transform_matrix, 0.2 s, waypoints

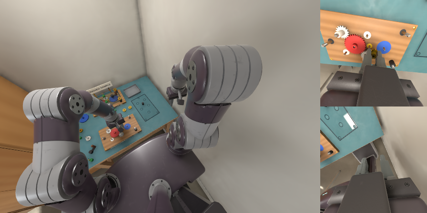R 249 -296 245, 0 -1 -100, -30 -95 1, 36. L 367 48 73, 0 -1 -100, -6 -100 1, 15. Base. Camera -1 -37 766, 44 -28 -85, -54 -84 0
right matrix: 0.955 -0.297 0.000 0.249 -0.297 -0.955 -0.006 -0.296 0.002 0.005 -1.000 0.245; gripper: 0.036
left matrix: 0.998 -0.057 0.002 0.367 -0.057 -0.998 -0.012 0.048 0.002 0.011 -1.000 0.073; gripper: 0.015
base: 0.000 0.000 0.000

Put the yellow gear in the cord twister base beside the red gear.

right matrix: 0.955 -0.297 0.002 0.249 -0.297 -0.955 -0.008 -0.296 0.004 0.007 -1.000 0.245
left matrix: 0.999 -0.053 0.003 0.371 -0.053 -0.999 -0.003 0.060 0.003 0.003 -1.000 0.067; gripper: 0.000
